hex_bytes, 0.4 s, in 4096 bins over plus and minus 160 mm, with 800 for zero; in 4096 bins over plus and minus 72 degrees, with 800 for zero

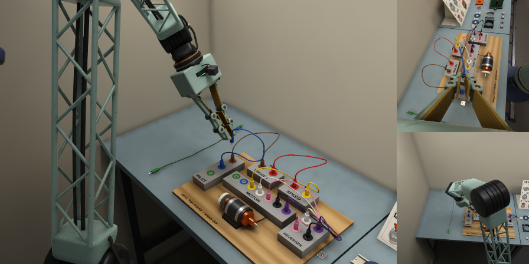R 61 681 1043, 44 88 -20, -68 18 -71, 11. Camera 897, -2 55 84, 100 4 0

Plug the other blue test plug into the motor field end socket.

7A0856C6474688D7E3FFF
